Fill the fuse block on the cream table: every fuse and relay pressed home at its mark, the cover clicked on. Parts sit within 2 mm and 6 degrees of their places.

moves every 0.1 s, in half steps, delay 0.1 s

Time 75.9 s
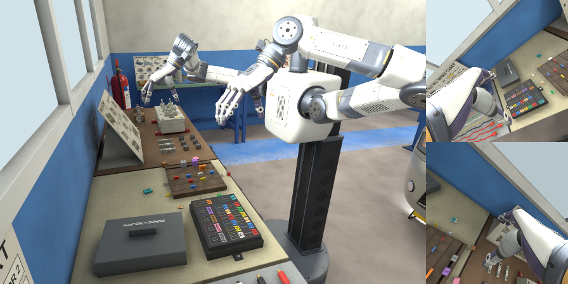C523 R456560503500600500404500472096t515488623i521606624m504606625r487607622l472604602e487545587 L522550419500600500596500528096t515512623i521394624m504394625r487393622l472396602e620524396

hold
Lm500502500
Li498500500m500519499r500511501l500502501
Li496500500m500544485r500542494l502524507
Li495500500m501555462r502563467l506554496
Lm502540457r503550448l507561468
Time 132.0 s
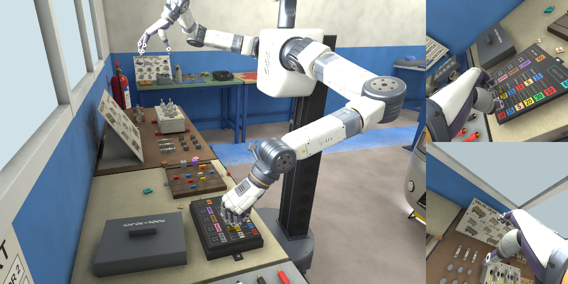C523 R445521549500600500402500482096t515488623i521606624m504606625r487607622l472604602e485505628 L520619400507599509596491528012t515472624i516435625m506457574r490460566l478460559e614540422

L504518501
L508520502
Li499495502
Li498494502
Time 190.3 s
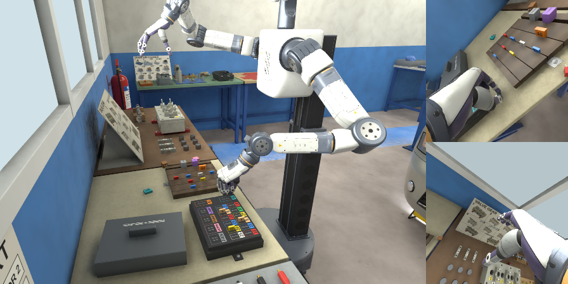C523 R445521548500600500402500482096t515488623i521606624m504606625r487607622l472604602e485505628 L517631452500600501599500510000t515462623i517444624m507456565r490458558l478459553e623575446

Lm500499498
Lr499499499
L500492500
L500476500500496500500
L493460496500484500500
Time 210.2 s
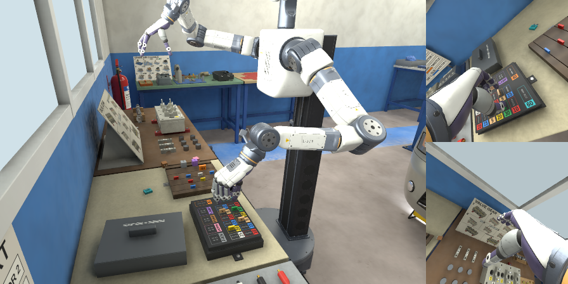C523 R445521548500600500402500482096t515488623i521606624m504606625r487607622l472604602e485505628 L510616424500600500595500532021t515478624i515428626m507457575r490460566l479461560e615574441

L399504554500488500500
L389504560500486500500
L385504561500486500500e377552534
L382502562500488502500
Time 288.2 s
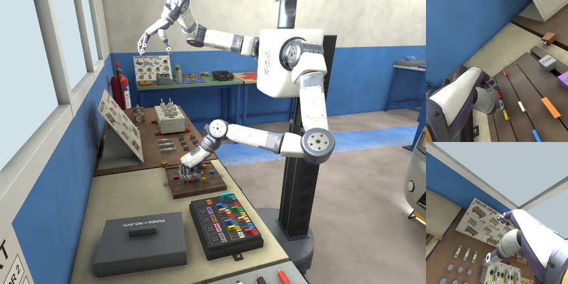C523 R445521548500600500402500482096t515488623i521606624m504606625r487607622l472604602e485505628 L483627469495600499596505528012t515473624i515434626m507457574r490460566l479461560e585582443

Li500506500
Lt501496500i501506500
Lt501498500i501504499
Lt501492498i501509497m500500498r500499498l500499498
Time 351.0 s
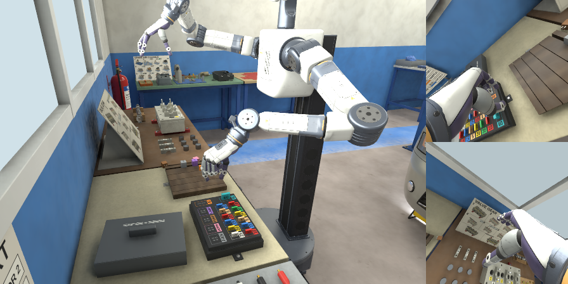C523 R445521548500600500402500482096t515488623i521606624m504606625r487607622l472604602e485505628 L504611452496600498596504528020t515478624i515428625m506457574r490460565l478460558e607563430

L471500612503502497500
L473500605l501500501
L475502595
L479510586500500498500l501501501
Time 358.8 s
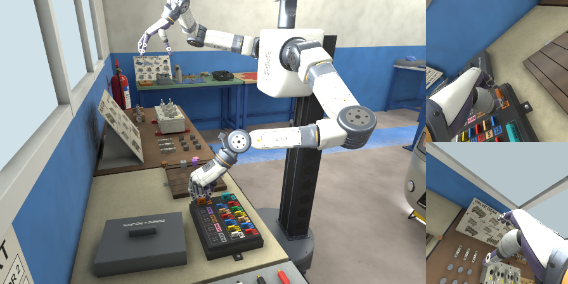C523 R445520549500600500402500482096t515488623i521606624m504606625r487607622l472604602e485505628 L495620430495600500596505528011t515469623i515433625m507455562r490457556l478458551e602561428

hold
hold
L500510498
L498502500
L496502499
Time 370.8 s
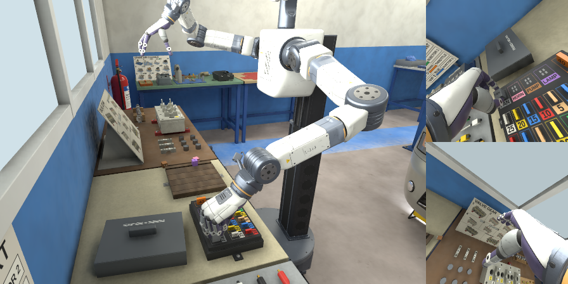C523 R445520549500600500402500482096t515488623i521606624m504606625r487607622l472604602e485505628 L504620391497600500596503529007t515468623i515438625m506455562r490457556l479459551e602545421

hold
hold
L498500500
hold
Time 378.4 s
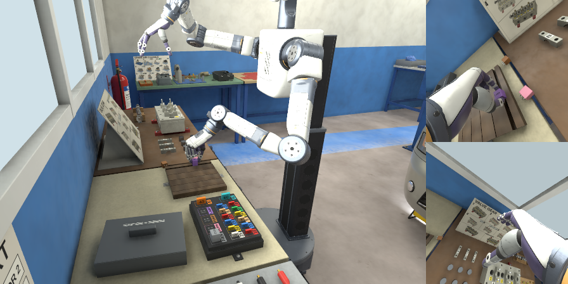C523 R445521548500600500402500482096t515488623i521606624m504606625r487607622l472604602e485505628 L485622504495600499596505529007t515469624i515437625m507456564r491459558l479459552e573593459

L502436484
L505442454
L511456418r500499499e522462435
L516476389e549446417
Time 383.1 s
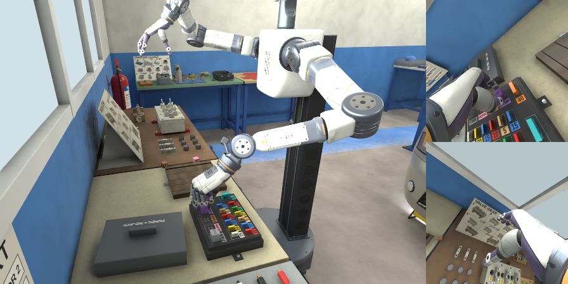C523 R445520548500600500402500482096t515488623i521606624m504606625r487607622l472604602e485505628 L496620420495600498596506528006t516467624i515436625m507455563r490457556l478459551e602551423

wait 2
Lt504479492i504522492
Lt500499500i500501500
Lt500502500i500498500
Lt500503500i499496500
Lt501503500i500497500
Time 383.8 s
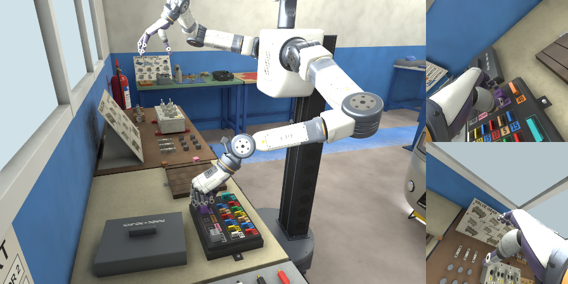C523 R445520548500600500402500482096t515488623i521606624m504606625r487607622l472604602e485505628 L496620420495600498596506528010t516469624i515434625m507455563r490457556l478459551e602551423

hold
L500500500t500504500i500501500m500500502r500501501l500501501
Lt499503500i500501500m500501506r500500503l500501504
L500490502r500502506l500501503
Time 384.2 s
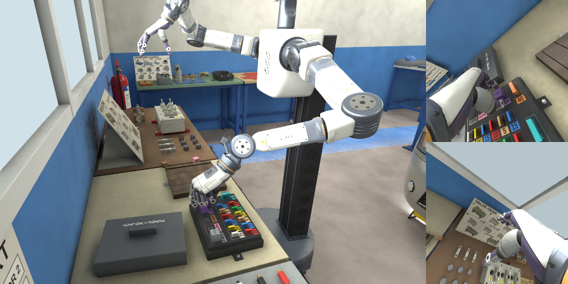C523 R445521548500600500402500482096t515488623i521606624m504606625r487607622l472604602e485505628 L496620420495600498596506528014t516473624i515433625m507456565r490458558l478459553e602551423

L499470504498500500500m500500505r500501503l501501506
L492460517497498497500t499502500i500498500m500500503r500503504
L480466542495496497500r500502503l501501504
L465480570493496496500m500500502r500501503
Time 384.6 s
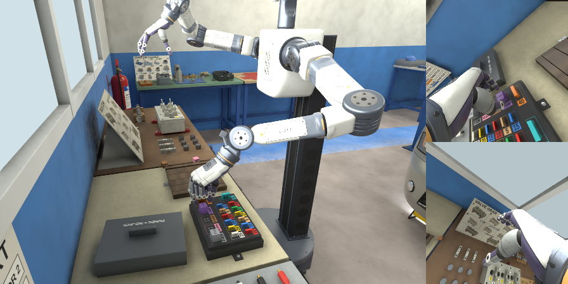C523 R445520548500600500402500482096t515488623i521606624m504606625r487607622l472604602e485505628 L495614424496600496596505529016t515475624i515431625m507457570r490460563l479461559e601550422

L454490590491494496500m500500502r500500502
L447498602489492493500m500500502
L442500612487492493500m499500502r500499501
L442498614487494493500m499500502r500499501
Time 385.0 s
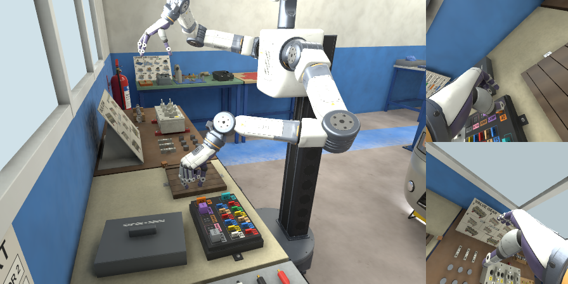C523 R445521548500600500402500482096t515488623i521606624m504606625r487607622l472604602e485505628 L485612443500599488594504534017t515476624i515430625m506457572r490460565l479461559e587569431

L441498615487494493500
L441500615487492493500
L442502614489492493500
L442502614489494493500e394534583
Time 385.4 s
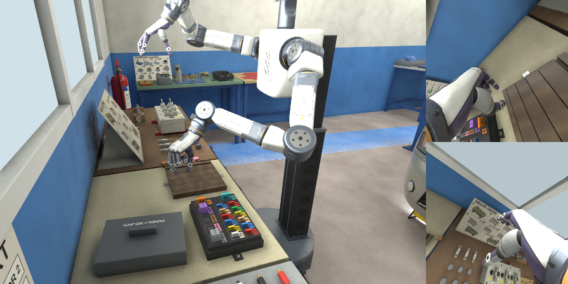C523 R445521548500600500402500482096t515488623i521606624m504606625r487607622l472604602e485505628 L473612467506598480592502539017t515476624i515430625m506457574r490460566l479461559e565582447

L444500612487494493500e395520586
L445500610487492493500e402510592
L449500603489494493500e413502590
L453506592491494494500
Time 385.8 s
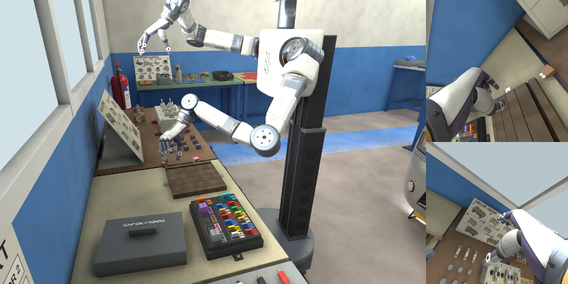C523 R445520548500600500402500482096t515488623i521606624m504606625r487607622l472604602e485505628 L462612489512595473590501543017t515476624i515430625m506457574r490460566l479461559e545585466

L460514581493494494500
L465524568493496496500
L472532557493496496500
L480534542495498497500
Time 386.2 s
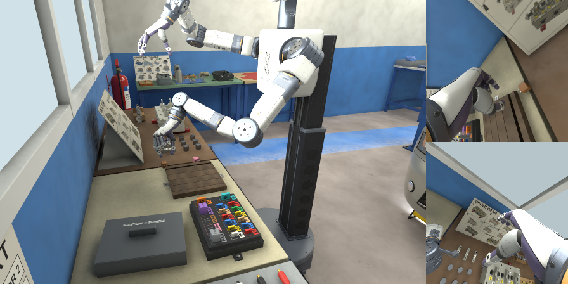C523 R445521548500600500402500482096t515488623i521606624m504606625r487607622l472604602e485505628 L455616504517593468589500546017t515476624i515430625m506457574r490460566l479461559e535584481

L485532529497498497500
L489524518
L496512509
L499506504
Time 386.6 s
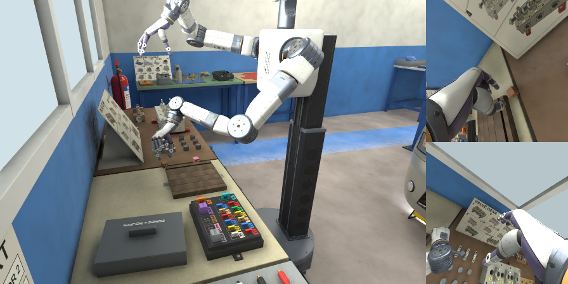C523 R445521548500600500402500482096t515488623i521606624m504606625r487607622l472604602e485505628 L453621508518592466588500547017t515476624i515430625m506457574r490460566l479461559e532584487

hold
hold
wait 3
L494516509478498489500
L488532518456498477500
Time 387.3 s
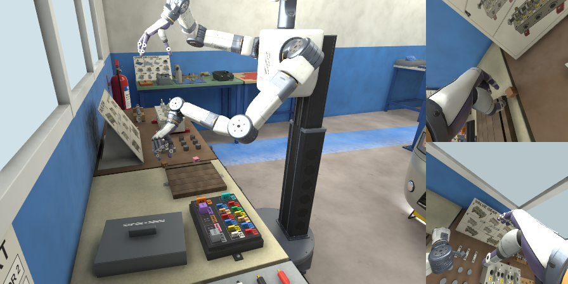C523 R445521548500600500402500482096t515488623i521606624m504606625r487607622l472604602e485505628 L453622508519592466588500547017t515476624i515430625m506457574r490460566l479461559e531583489

L486540523449500473500e440450586
L488538518456500477500e446444580
L492526506474500488500e467462552
L498518500491500496500e488484524
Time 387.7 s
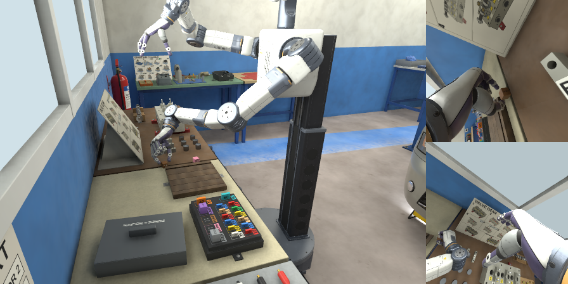C523 R445521549500600500402500482096t515488623i521606624m504606625r487607622l472604602e485505628 L450629511533572439588500548017t515476624i515430625m506457574r490460566l479461559e521574505

L503512497e497496505
Lt500496500i500505500
hold
Lt500496500i500505500
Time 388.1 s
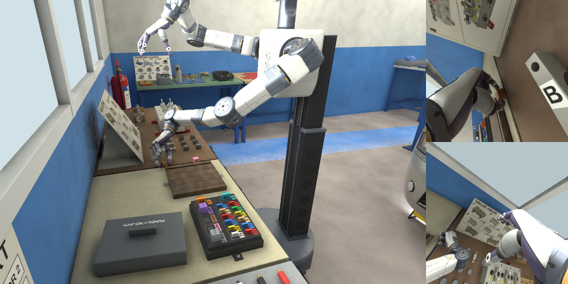C523 R445520548500600500402500482096t515488623i521606624m504606625r487607622l472604602e485505628 L451631511534570437588500548014t515474624i515432626m506457574r490460566l479461559e521573506

Lt500497500i500505500
Lt500497500i500505500
Lt500496500i500501500
Lt501493498i501508497r500500499
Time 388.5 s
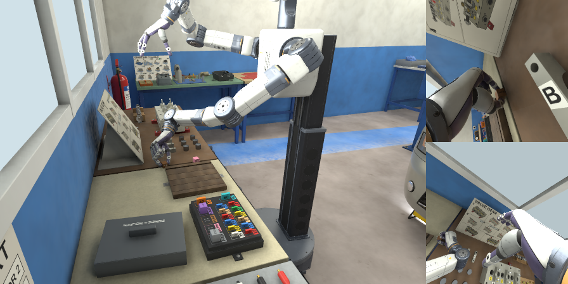C523 R445521548500600500402500482096t515488623i521606624m504606625r487607622l472604602e485505628 L451631511534571438588500548010t515471624i515436626m506457574r490460566l479461559e521573506

Lt501485495i502516494m500500497r500500497l500500498
Lt502479492i504523491
Lm501500497r500500497l501500497
Lt502479493m500500497r500500497
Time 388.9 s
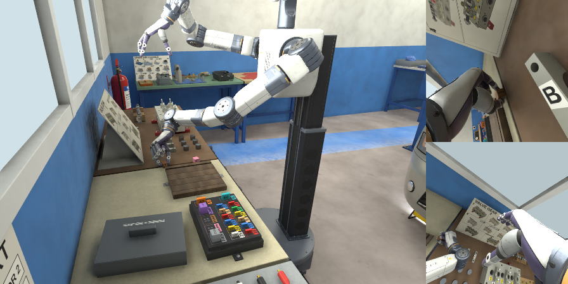C523 R445521548500600500402500482096t515488623i521606624m504606625r487607622l472604602e485505628 L451631511534571438588500548007t515469624i516438625m506457571r490460563l479461558e521573506

Lm500500497l501499497
Lm500500497r500500497
hold
L500492500502500500500m500500497r499500497l500500498
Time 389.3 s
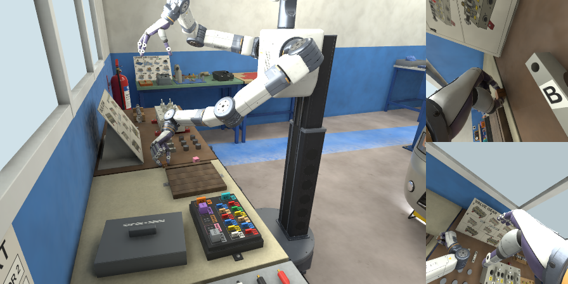C523 R445521548500600500402500482096t515488623i521606624m504606625r487607622l472604602e485505628 L451631511534571438588501548007t515469624i517438625m506457568r491460560l479460554e521573506

L500478500504500501500e494494474
L500460490513500507500t504479493m500500497r500499498l500500498e492492438
L501446478525500514500e503496404
L505448452540500520500e525508372
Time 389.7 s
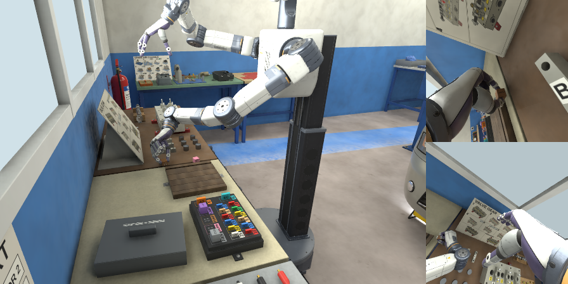C523 R445521548500600500402500482096t515488623i521606624m504606625r487607622l472604602e485505628 L450625510531575442588501548007t515469624i517438625m506456564r490459557l479460552e520572494

L509464422550500524500m500499499r499499499l500499499e551518356
L510480399555500528500e577522352
L510490391557500530500e594518358
L510496391557500530500m500499499r500498499l500499499e605510373
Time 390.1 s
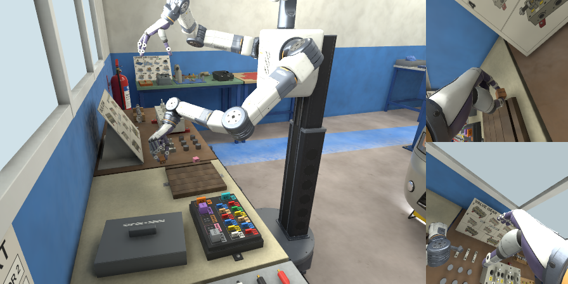C523 R445521548500600500402500482096t515488623i521606624m504606625r487607622l472604602e485505628 L451619495515595472588500547008t516469624i517438625m506456563r490458556l478459551e534576465

L510498389557498530500e612502387
L510498389556498532500e612494401
L510500389558500532500
L509502395557500530500
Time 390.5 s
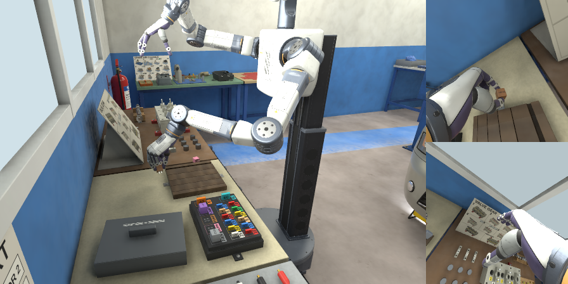C523 R445521548500600500402500482096t515488623i521606624m504606625r487607622l472604602e485505628 L452619474494599512588500547008t516469624i517438625m506455562r490457556l478458550e556575444

L509504395555500530500
L508512407549500528500
L507522419543498525500
L504534439538498521500
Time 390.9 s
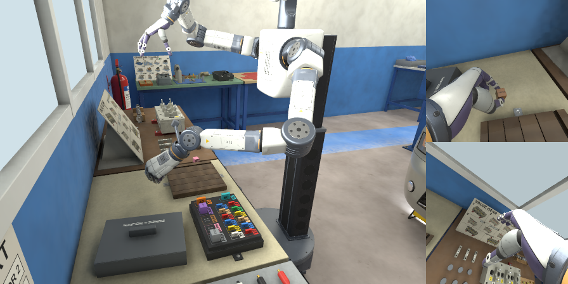C523 R445521548500600500402500482096t515488623i521606624m504606625r487607622l472604602e485505628 L453620456476585546589500546008t516469624i517438625m506455562r490457556l478458550e570571435

L502540459531498518500
L501540480522498511500
L502534492513498507500
L502522499
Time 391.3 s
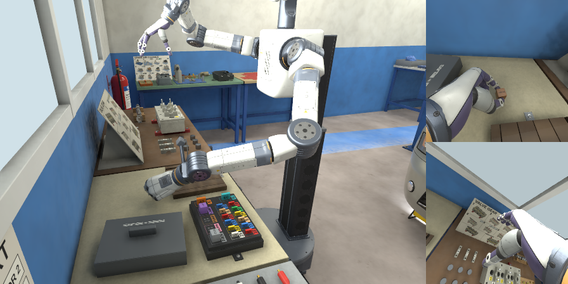C523 R445521548500600500402500482096t515488623i521606624m504606625r487607622l472604602e485505628 L453627449467572562588500547008t516469624i517438625m506455562r490457556l478458550e571574437

L500510502
L500504502t504479493
hold
hold
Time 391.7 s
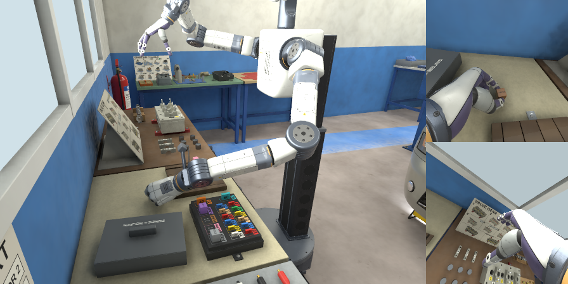C523 R445521548500600500402500482096t515488623i521606624m504606625r487607622l472604602e485505628 L453629449466571562588500547008t516469624i517438625m506455562r490457556l478458550e571575438

hold
L500500500t501489497i500511497
Lt499500500i500501500
Lt500502500i501498500
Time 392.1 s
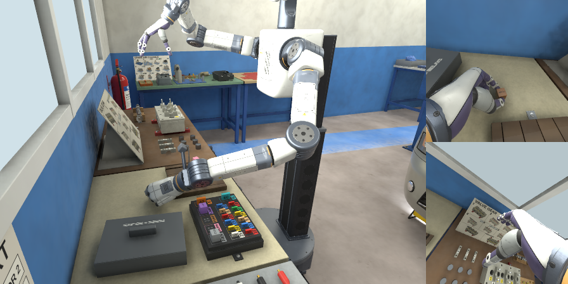C523 R445521548500600500402500482096t515488623i521606624m504606625r487607622l472604602e485505628 L453629449467571562588500547009t517470624i517437625m506455562r490457556l478458550e570575438

Lt500504500i501496500
Lt500504500i500496500
Li500497500
Li499498500m500501505r500502504l500501504
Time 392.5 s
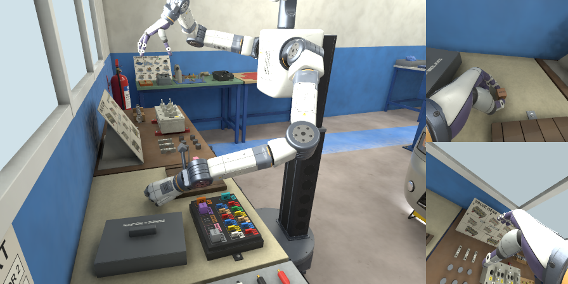C523 R445521548500600500402500482096t515488623i521606624m504606625r487607622l472604602e485505628 L453629449467571562588500547015t516474624i517433626m506455562r490457556l478458550e570575438

Lt499501500i498498500m500502507l500501503
Lt499501500m500501508r500502507l501502506
Lm500500506r500501504l500501502
Lm500500502r500500504l500500502
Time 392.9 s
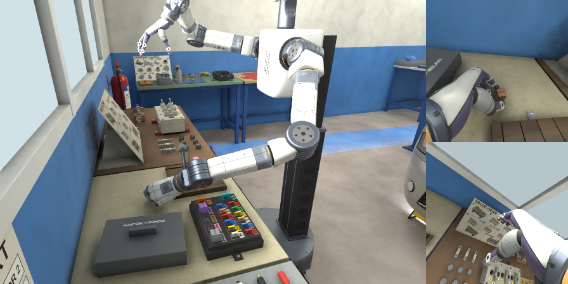C523 R445521548500600500402500482096t515488623i521606624m504606625r487607622l472604602e485505628 L453629449467571562588500547017t515475624i516431626m506457570r490459562l478460555e570575438

Lm500500502r500500502l500500502
Lm500500502r500500502
Lr500500502
Lm500500502l501500502
Lr500501501
hold
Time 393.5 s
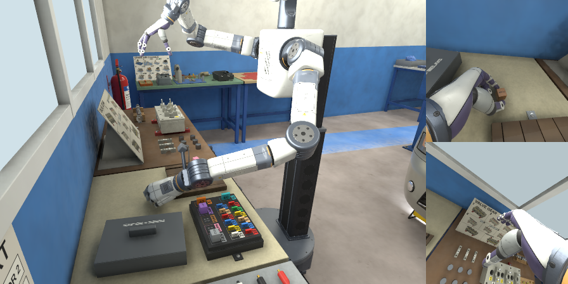C523 R445521548500600500402500482096t515488623i521606624m504606625r487607622l472604602e485505628 L453629449467571562588500547017t515476624i516431626m506457574r490460566l479460559e570575438

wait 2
L500498500
L500484500493500496500e500478482
L500470502485502492500e497460468
L499468504471502483500
L498478508459502476500
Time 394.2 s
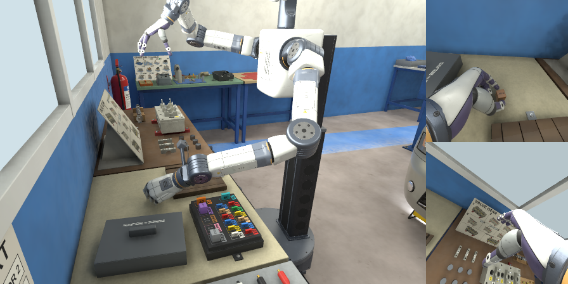C523 R445521548500600500402500482096t515488623i521606624m504606625r487607622l472604602e485505628 L454626449470576557589500547017t515476624i516431626m506457574r490460566l479460559e569569433

L497480505447500471500
L495482505442500469500t500499500i500501500
L496484501443500470500t500497500i500504499m500500499
L498486501447500471500t500499500i500501500m500499500
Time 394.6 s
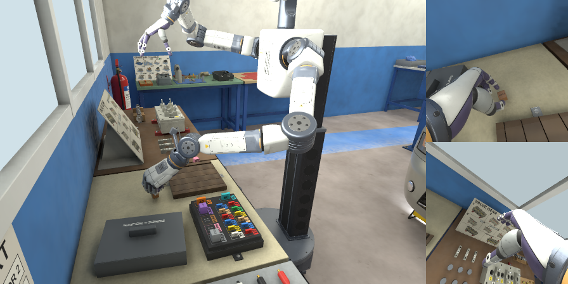C523 R445521548500600500402500482096t515488623i521606624m504606625r487607622l472604602e485505628 L454623449487596525589500547017t515475624i516431626m506457574r490460566l479460559e562566434

L500490500460500478500
L500494500476500488500m500500501
hold
L502500500497500497500
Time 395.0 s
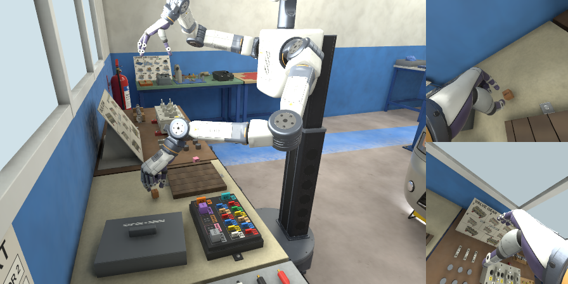C523 R445521548500600500402500482096t515488623i521606624m504606625r487607622l472604602e485505628 L454621448499600501588500547016t515474624i516432626m506456575r490460566l479460559e556566436

hold
hold
hold
L496512509499502504500
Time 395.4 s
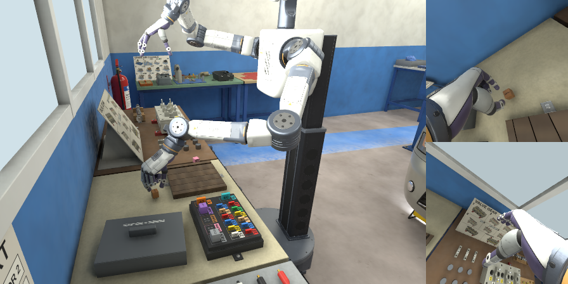C523 R445521548500600500402500482096t515488623i521606624m504606625r487607622l472604602e485505628 L454621448500600500588500547016t515474624i516432626m506457575r490460566l479460559e556566436

L491522519498504508500
L494528517498504508500
L496524509497502505500
L497520503
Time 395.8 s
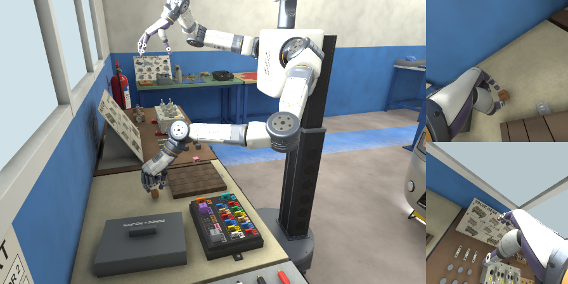C523 R445521548500600500402500482096t515488623i521606624m504606625r487607622l472604602e485505628 L453625451496600498589504545016t515475624i516432626m506457575r490460566l479460559e556569438

L500514502
L500510500
hold
hold
